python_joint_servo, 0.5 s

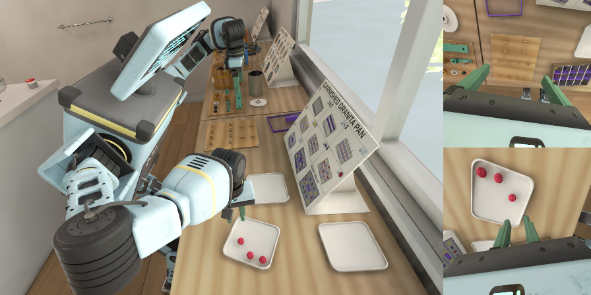R joints 147 50 -119 125 -81 73 -36, 423 -221 78, 0 1 -100, -96 -27 0, 27. L joints 155 65 -94 121 -64 105 -121, 391 301 257, 1 0 -100, 0 -100 0, 110. Torso joints 339. Base. Camera 527 -634 659, -21 77 -60, 98 16 -13
right.servo_j([2.564, 0.878, -2.072, 2.185, -1.422, 1.278, -0.630])
right.gripper.move(0.027)
left.servo_j([2.710, 1.131, -1.637, 2.116, -1.116, 1.828, -2.105])
left.gripper.move(0.110)
torso.move(0.339)
base.move(0.000, 0.000, 0.000)

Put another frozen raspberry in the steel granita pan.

right.servo_j([2.552, 0.955, -2.099, 2.141, -1.454, 1.290, -0.740])
left.servo_j([2.712, 1.129, -1.636, 2.114, -1.115, 1.830, -2.105])
torso.move(0.338)
